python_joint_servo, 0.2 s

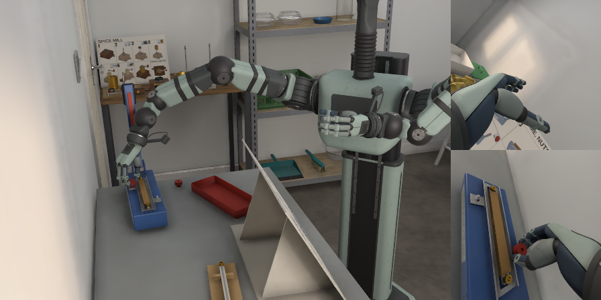R joints 122 30 -41 61 -43 -15 -7, 570 -544 81, 0 0 -100, 100 -6 0, 20, tips 14 22 104, 20 55 105, 6 54 105, -9 36 47. L joints 143 34 20 137 -60 50 0, 485 48 356, 37 -91 17, -92 -39 -10, 81, tips 13 10 103, 18 -89 104, 3 -89 105, -11 -90 102. Torso joints 665. Base. Camera 1606 509 755, -77 -52 -37, -54 84 -4
right.servo_j([2.124, 0.516, -0.712, 1.068, -0.754, -0.270, -0.128])
right.gripper.move(0.020)
right.move_thumb(0.014, 0.022, 0.104)
right.move_index(0.020, 0.055, 0.105)
right.move_middle(0.006, 0.054, 0.105)
right.move_ring(-0.009, 0.036, 0.047)
left.servo_j([2.492, 0.588, 0.344, 2.395, -1.043, 0.877, 0.000])
left.gripper.move(0.081)
left.move_thumb(0.013, 0.010, 0.103)
left.move_index(0.018, -0.089, 0.104)
left.move_middle(0.003, -0.089, 0.105)
left.move_ring(-0.011, -0.090, 0.102)
torso.move(0.665)
base.move(0.000, 0.000, 0.000)

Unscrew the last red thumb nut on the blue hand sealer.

right.servo_j([2.145, 0.465, -0.718, 1.144, -0.668, -0.229, -0.055])
right.move_thumb(0.015, 0.022, 0.104)
left.servo_j([2.491, 0.588, 0.343, 2.395, -1.043, 0.876, 0.000])
